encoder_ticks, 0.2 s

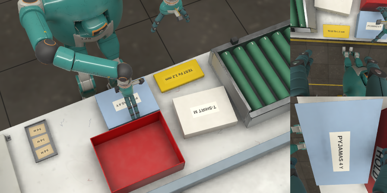R joints 128 32 -106 80 118 -68 65, 514 13 73, 1 0 -100, 100 0 1, 126, tips 0 -102 126, 12 102 129, -12 102 129. L joints 154 84 -101 102 -53 105 -41, 397 266 341, 0 0 -100, 0 -100 0, 126, tips 0 75 145, 12 -74 147, -12 -74 147. Torso joints 438. Camera 1338 -212 1767, -42 16 -89, 39 92 -2
3506,2417,841,2961,3389,1270,2785,126,0,-102,126,12,102,129,-12,102,129,3800,3008,901,3210,1449,3240,1584,126,0,75,145,12,-74,147,-12,-74,147,438

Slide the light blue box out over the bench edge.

3501,2417,841,2953,3387,1269,2777,126,0,-102,126,12,103,128,-12,103,128,3800,3007,901,3210,1449,3240,1584,126,0,75,145,12,-74,147,-12,-74,147,438
